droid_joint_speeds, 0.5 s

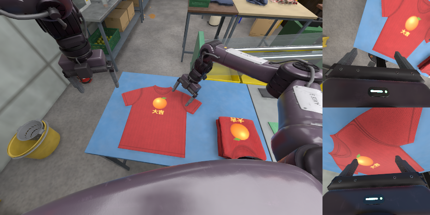R joints 78 47 -88 72 -74 21 1, 536 -221 68, -10 45 -89, -92 -39 -10, 110. L joints 137 28 -121 103 -75 38 158, 470 132 302, 0 0 -100, 0 -100 0, 110. Torso joints 723. Base. Camera 126 -16 621, 54 -12 -83, -22 -98 0

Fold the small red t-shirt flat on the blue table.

[0.47, -0.47, -0.63, -0.27, 0.01, -0.05, -0.74, 0.00, 0.00, 0.00, 0.00, 0.01, 0.00, -0.01, 0.01, 0.00, 0.003, 0.000, 0.000, 0.000]
